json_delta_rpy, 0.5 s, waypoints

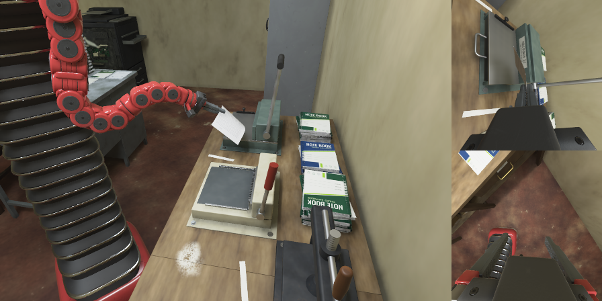R 622 -356 1169, 0 0 -100, 0 -100 0, 80. L 218 636 992, 22 84 -50, 39 40 83, 2. Camera 1107 73 1495, -70 45 -55, 55 83 -2

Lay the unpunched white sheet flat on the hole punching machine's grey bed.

{"right": {"position": {"x": -0.4, "y": 0.6, "z": 0.3}}, "left": {"position": {"x": -118.5, "y": 97.6, "z": -15.0}, "rotation": {"roll": -0.2, "pitch": 0.1, "yaw": 0.1}, "grip": 0.00}}
